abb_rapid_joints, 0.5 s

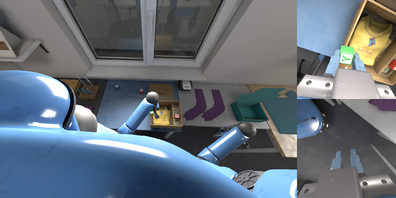R joints 36 0 110 0 -110 -97, 362 -424 121, 0 0 -100, 87 -50 0, 22. L joints -23 -4 119 0 -114 51, 370 92 139, 0 0 -100, 47 -88 0, 33. Torso joints 727. Base. Camera 91 21 874, 45 16 -88, 33 -94 0
T_ROB_R: MoveAbsJ [36.3,0.5,109.9,-0.1,-110.5,-96.6], vmax, fine, tool0;
T_ROB_R: g_MoveTo 21.8;
T_ROB_L: MoveAbsJ [-23.0,-4.3,118.5,0.1,-114.0,50.9], vmax, fine, tool0;
T_ROB_L: g_MoveTo 32.9;
Set_torso [726.5];
Set_base [0.0,0.0,0.0];

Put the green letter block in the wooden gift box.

T_ROB_L: MoveAbsJ [-27.2,-2.4,116.6,0.0,-113.9,36.4], vmax, fine, tool0;
T_ROB_L: g_MoveTo 25.0;
Set_base [0.0,0.1,0.0];
